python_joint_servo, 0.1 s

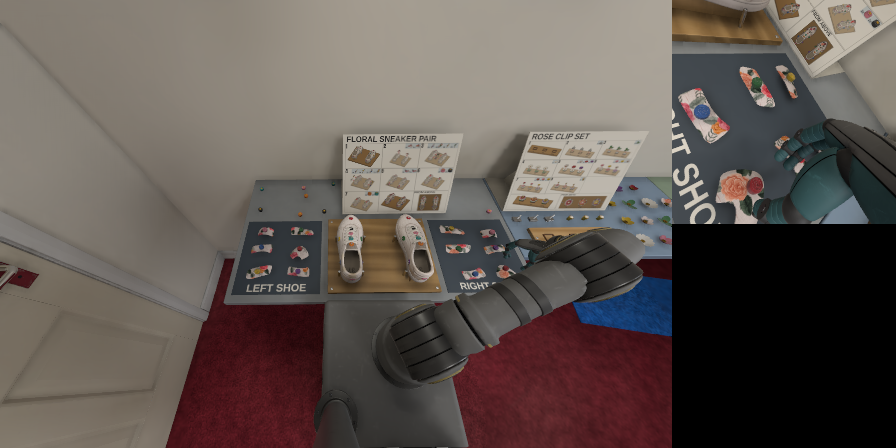R joints 69 56 4 68 24 62 -99, 315 -422 870, -23 -2 -97, 90 37 -22, 41, tips 13 13 104, 20 66 105, 5 67 105. Torso joints 576. Base. Head 0 56. Camera 11 157 1536, 56 0 -83, 0 -100 0
arm.servo_j([1.198, 0.971, 0.069, 1.182, 0.423, 1.080, -1.735])
arm.gripper.move(0.041)
arm.move_thumb(0.013, 0.013, 0.104)
arm.move_index(0.020, 0.066, 0.105)
arm.move_middle(0.005, 0.067, 0.105)
torso.move(0.576)
base.move(0.000, 0.000, 0.000)
head.move(0.000, 0.978)

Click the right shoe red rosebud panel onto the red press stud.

arm.servo_j([1.202, 1.001, 0.072, 1.167, 0.422, 1.063, -1.753])
arm.gripper.move(0.042)
arm.move_thumb(0.013, 0.012, 0.104)
arm.move_middle(0.005, 0.066, 0.105)
